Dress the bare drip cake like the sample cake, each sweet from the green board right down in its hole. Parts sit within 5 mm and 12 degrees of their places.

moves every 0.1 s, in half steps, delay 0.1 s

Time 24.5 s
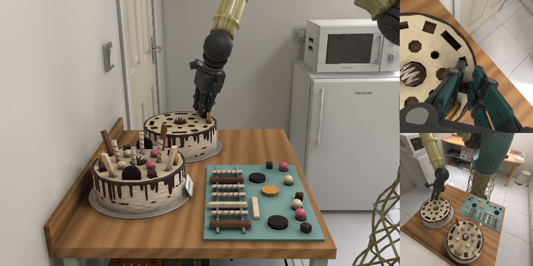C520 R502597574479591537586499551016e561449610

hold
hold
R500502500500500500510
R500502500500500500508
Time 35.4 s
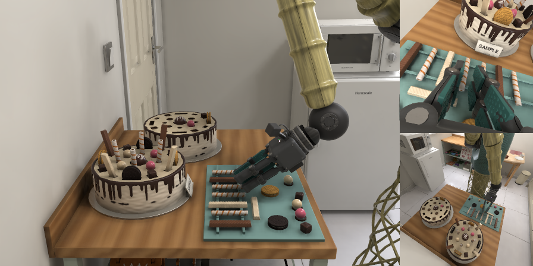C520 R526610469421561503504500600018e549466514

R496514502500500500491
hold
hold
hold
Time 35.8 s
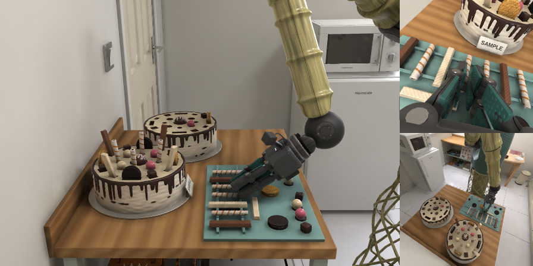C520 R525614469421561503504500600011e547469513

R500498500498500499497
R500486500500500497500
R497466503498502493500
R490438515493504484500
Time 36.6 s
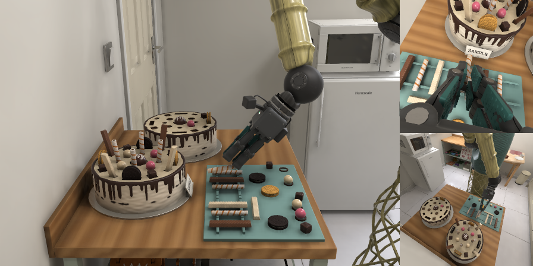C520 R520596478438578501510507599010e550452538

R448446585485510456500e524468671
R447454586487510454500e517494667
R447464586487512457500e504526661
R447474586488512458500
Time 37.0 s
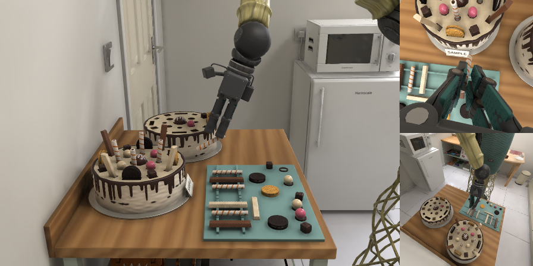C520 R509584496466594495521512597010e554445576

R444480589491512455500
R445482592492512454500
R442488598494514452500
R441492602493514449500
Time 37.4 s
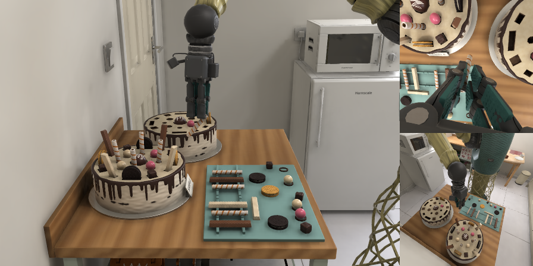C520 R497580515499599489534510594010e552460608

R438498603495514448500
R440506601497514448500e474570518
R446514591500514448500
R457516574501512453500
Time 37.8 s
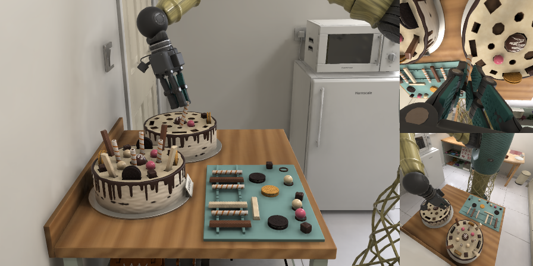C520 R484580538535592483546499589010e548478620

R472518547502508467500
R486516525503504479500
R498510509
hold
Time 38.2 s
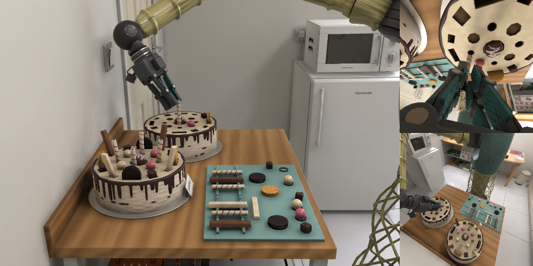C520 R479583548554582480549488586010e542488617

hold
hold
R500506500503500503500
R501512498505498504500
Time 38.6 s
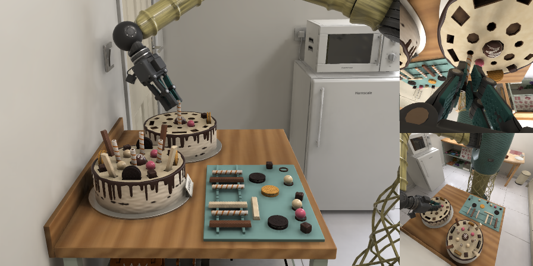C520 R479584548554582481549488586010e542489617

R503514500
R502516501502500501500
R500520503
R500522503
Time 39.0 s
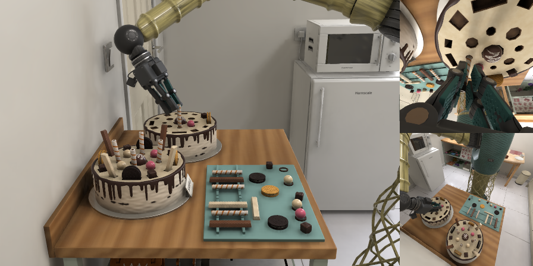C520 R479587548553583483549487586010e541489616

R500520500
R500514500
hold
hold
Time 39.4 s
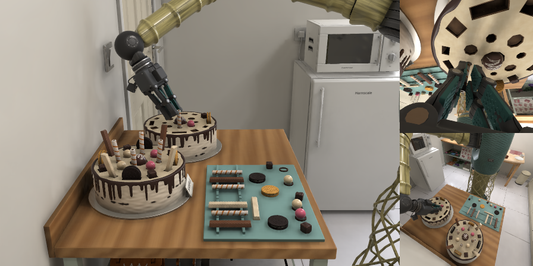C520 R479591548553583483549487586010e541491616

hold
R501500498
R501500498500500500507
hold
hold
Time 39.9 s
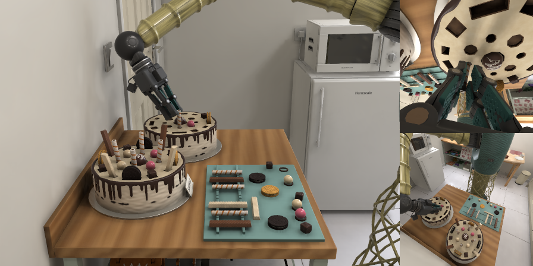C520 R479591548553583483549487586017e541492616

hold
R501496498
R503484497e504486498
R504466493500500503500
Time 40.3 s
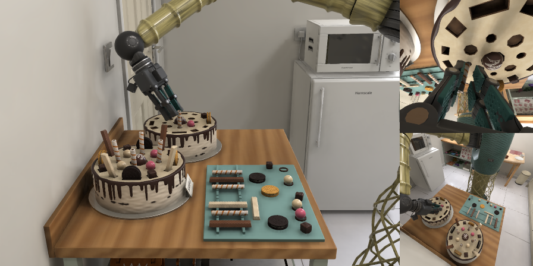C520 R479591548553583483549487586018e541491616

R520442480499494510500
R543430468498488517517
R575440456499484523500
R599464446499482526500e547440535
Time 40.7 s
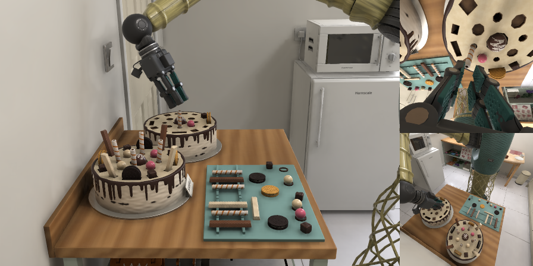C520 R485579543546588485545492589022e545483619

R612488440499480526500
R613506442500482524500
R612522443502482523500
R611532445502482523500
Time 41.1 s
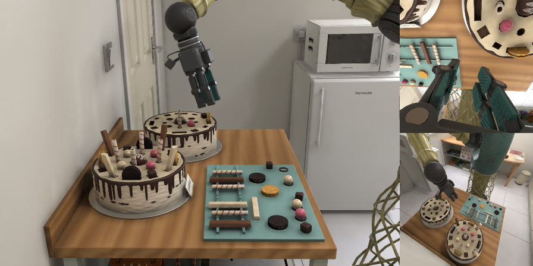C520 R509578531529595491532499595035e554472625

R609540446503482521500e505462470
R607550449503482521500e495460451
R601562453504482520500e484464433
R593572456503484518500e475470413
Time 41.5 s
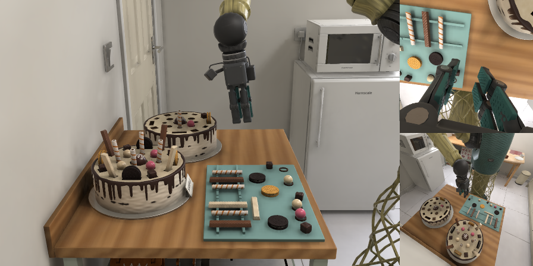C520 R532587520513599496519501598035e555464619

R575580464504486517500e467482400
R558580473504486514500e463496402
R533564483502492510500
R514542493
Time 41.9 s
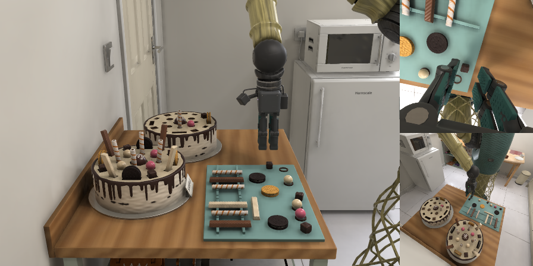C520 R548604513502600501508499600035e548459598

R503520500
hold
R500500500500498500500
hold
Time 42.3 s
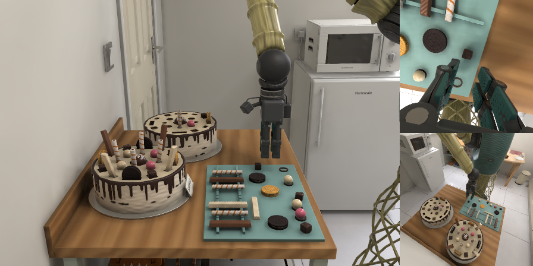C520 R548608512500600500508500600035e545461592

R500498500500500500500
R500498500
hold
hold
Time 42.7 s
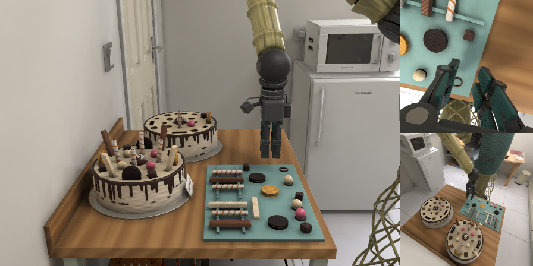C520 R548608512500600500507500600035e545461593

R489490498500502500500
R473484495
R447486491500504500500
R428494488500506500500
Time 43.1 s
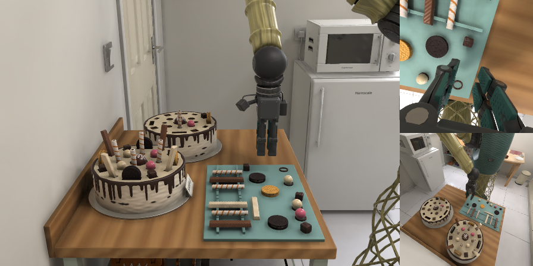C520 R544606512500600500508500600035e546461594

R437506491500506500500
R460512495500504500500
R484510497
hold
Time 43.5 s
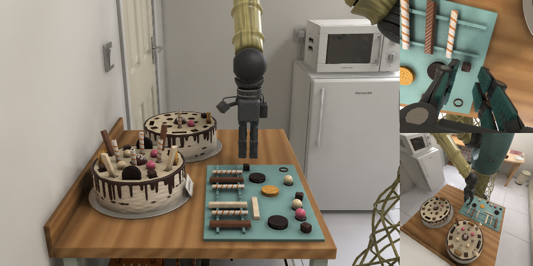C520 R532607510501600500512499599035e544464594

hold
R500498500
R500502500500500500491
R498516499
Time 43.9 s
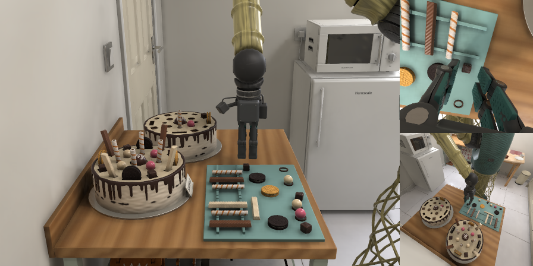C520 R532607510501600500512500599035e544465594

R496530499500498500500
R496538499
R500536500
R501524498
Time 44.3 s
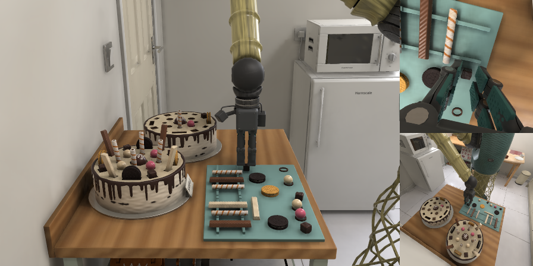C520 R532614510501600500511499599026e541468592

R501510498499500502488
R501502498
hold
R500500500500500500495
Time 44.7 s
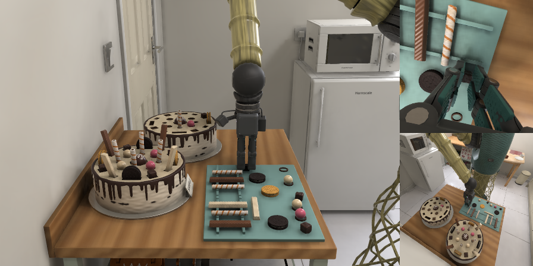C520 R532616510500600500511500599017e540470591

R500498500
R500486500
R499470502500504500500
R491444508500514500500
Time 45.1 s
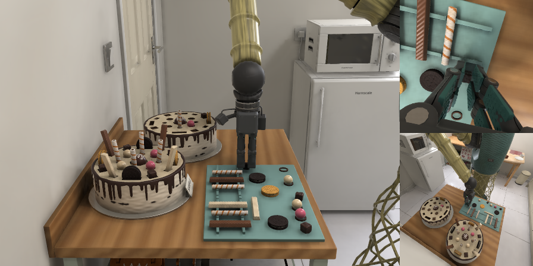C520 R532614510500600500512500599015e540469591

R479422519501526498500
R459418536501536498500e542458552
R441426550500544500500e543466558
R428442559500548500500
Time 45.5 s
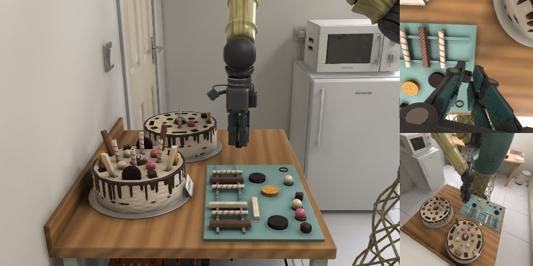C520 R525599516501600500533500594015e548461600

R421460564503550500500
R419476567503552500500
R417486566502552501500
R424498561502550501500
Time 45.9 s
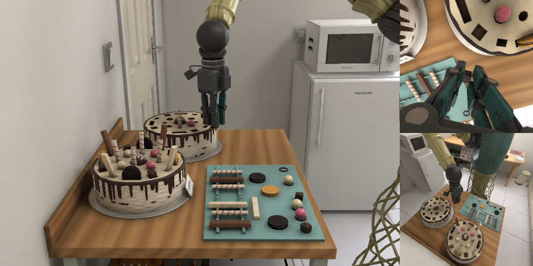C520 R508591530501600500566499575015e554460612

R436510553502544501500
R460518534502532501500
R479518516502520501500e495502490
R493512505e496498489
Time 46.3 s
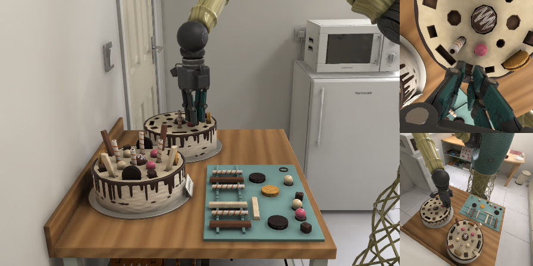C520 R496593540501600500585499553015e554462616

hold
hold
hold
R501506498499500502500
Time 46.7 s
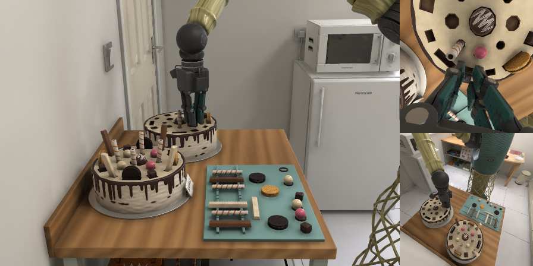C520 R496594540501600501586499551015e554462615

R503514497
R501516498
R501514498
R500510500
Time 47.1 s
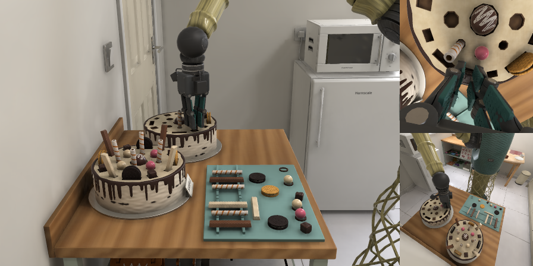C520 R496597540500600500586500551015e553463614

R500508500
hold
hold
hold
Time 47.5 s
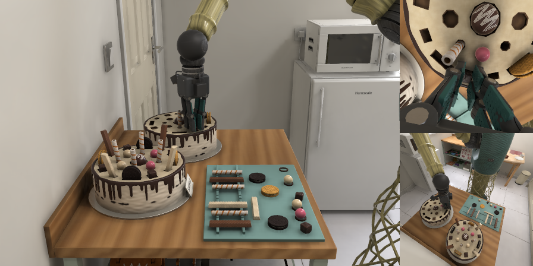C520 R496598540500600500586500551015e552464614

hold
R501498498500500500510
R501500498500500500508
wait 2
R500496500
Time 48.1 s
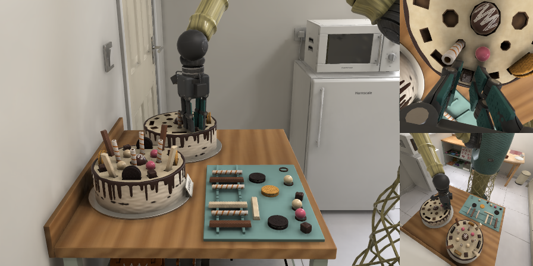C520 R496599540500600500586500551024e552464614

R501486498
R503478497502500501500
R506474487501492508500
R513476472501482517500
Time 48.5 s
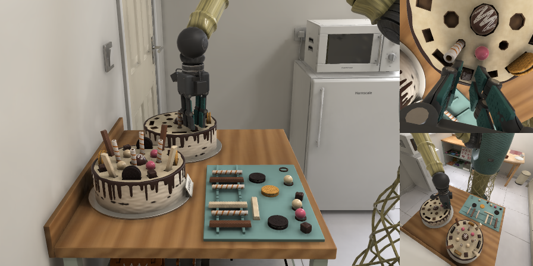C520 R496596540500600500586500551024e553463614

R527480444505472525500
R538482416506466529511e507432409
R546486397510466532500e504428379
R547490390510466532500e504438366
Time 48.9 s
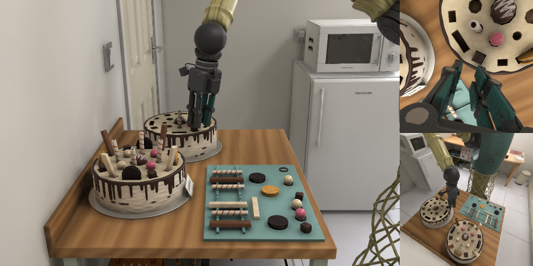C520 R501592529483598501573512567025e555452604

R547496390511466530500e501454361
R547500393512468529500e498470364
R546504392513470527500e495486364
R545508389515472529500e495498361
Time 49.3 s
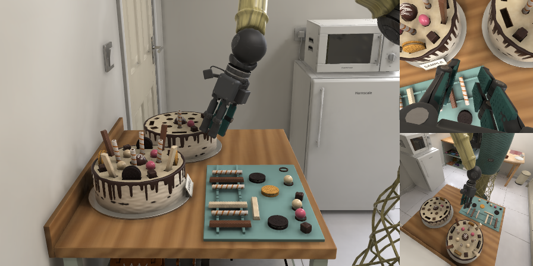C520 R511590505460591502550520584035e556442574

R545510389516472530500e500508352
R544514390518472528500e509514345
R543520392521474528500e517524336
R539526396522474530500
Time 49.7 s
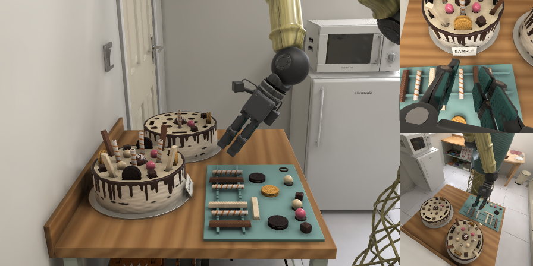C520 R520593481440580502527517595035e556443541

R534538408525476529500
R524542423522478527500
R515540452516486519500e498558419
R503530479508492509500e467554483
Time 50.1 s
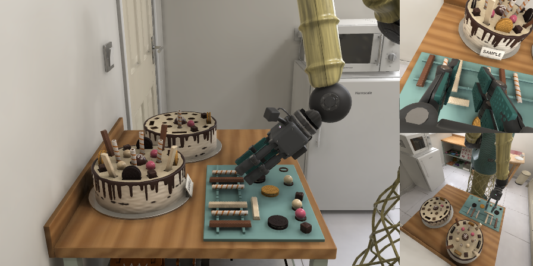C520 R527600461424565503507503600035e563452506

R496518499502498504500e471532506
Re488512505
hold
R504498498
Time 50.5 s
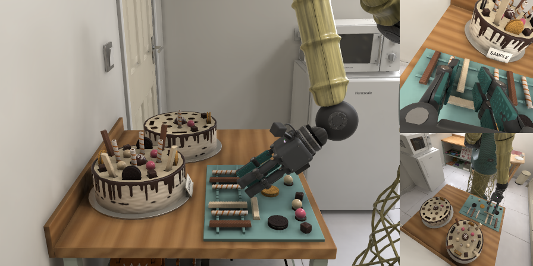C520 R527605458421561503504500600035e558459504

hold
hold
R499500502
R499498502
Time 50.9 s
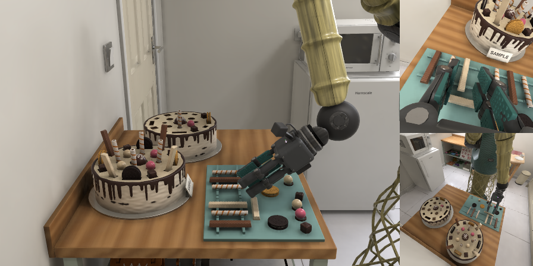C520 R528604458421561503504500600035e558459504

hold
R499500502
hold
hold
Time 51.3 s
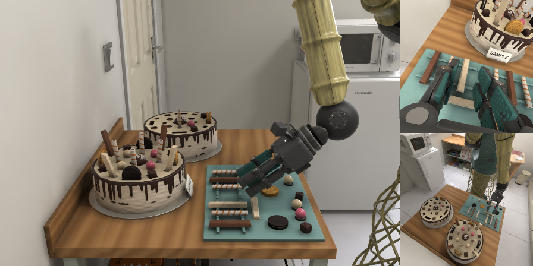C520 R527604458421561503504500600035e558459504

R500502500500500500486
R496506502
R493518502
R489532501
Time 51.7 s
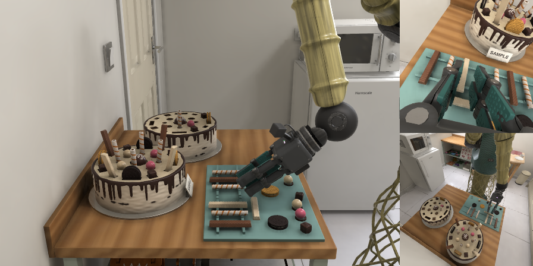C520 R527605459421561503504500600020e557460504

R487542500
R487542500
R492528501
R496514502501500498493
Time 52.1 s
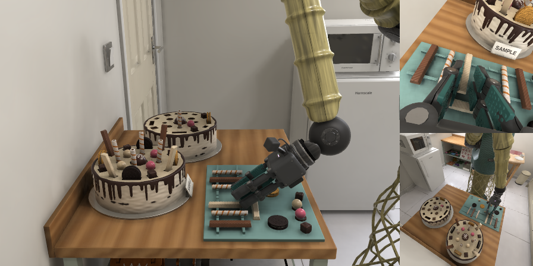C520 R524614459421561503504500600021e554467501

hold
hold
R498502499500500500496
hold
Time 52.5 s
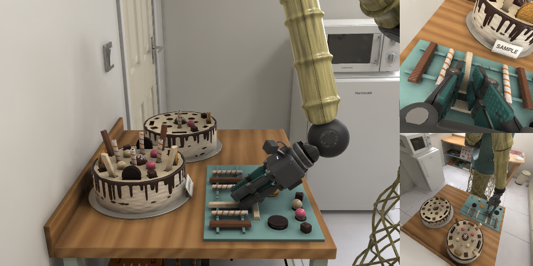C520 R524615459422562504504500600015e554468501

hold
R498500499
R498488499
R497468503497500497500
R497436516495502488500
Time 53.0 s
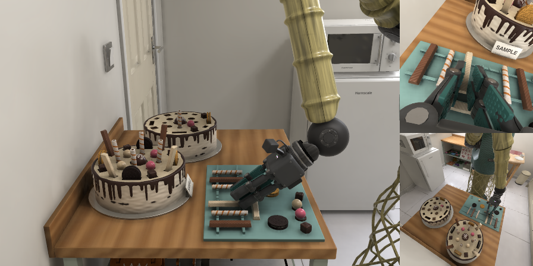C520 R524613459422562503504500600015e554467501

R495412533490504478500
R490408555486506470500e500408653
R485416576486508464500e502416679
R482428592486510461500e507430685
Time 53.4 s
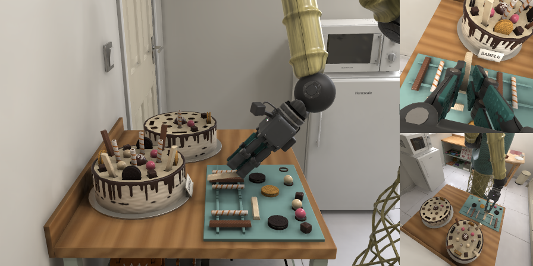C520 R522596468434575501508506599015e555450523

R481438599486510461500e514446683
R480450606486510461500e519464680
R479458611487512460500e526476670
R478468608489512461500e522496659
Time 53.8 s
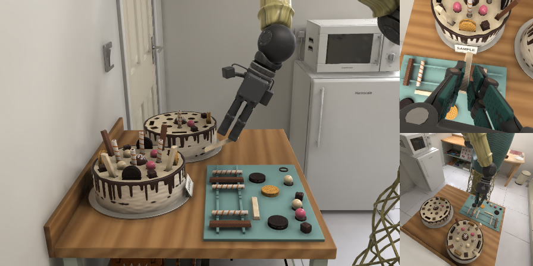C520 R518583490457590496519513597015e558439562

R479476601492512464500
R479482598493512465500
R481488599493510465500
R481492602492510464500
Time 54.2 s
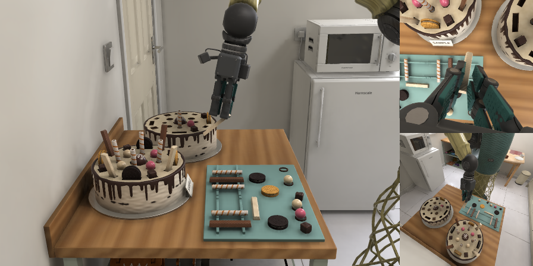C520 R513578511482598492531513594015e561443597

R478494608494512461500
R476500614494514458500e511582613
R476508608495514456500
R476514595497512458500
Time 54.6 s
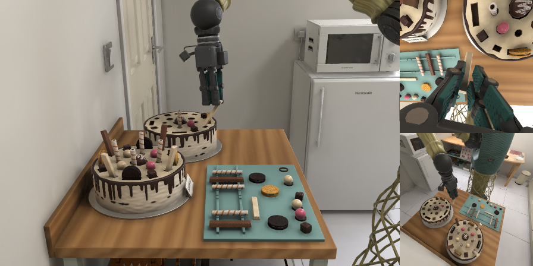C520 R509578535510598486542508590015e563460627

R482516567499510467500
R487516536500506479500
R495510515501502490500
hold
